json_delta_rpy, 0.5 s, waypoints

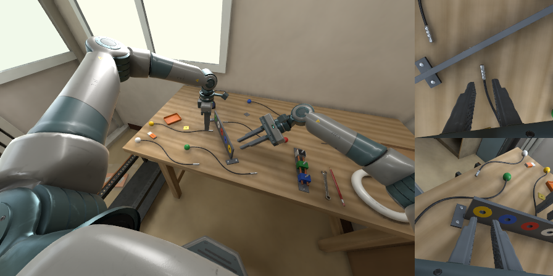R 580 58 74, -32 71 -62, 77 58 26, 26. L 664 270 43, 0 0 -100, -95 -32 0, 30. Camera 130 33 557, 63 28 -72, 40 -92 0

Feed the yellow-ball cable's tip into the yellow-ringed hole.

{"right": {"position": {"x": 0.4, "y": -0.3, "z": -0.4}}, "left": {"position": {"x": 0.1, "y": -0.7, "z": -17.3}, "rotation": {"roll": 0.0, "pitch": 0.1, "yaw": -0.1}, "grip": 0.20}}
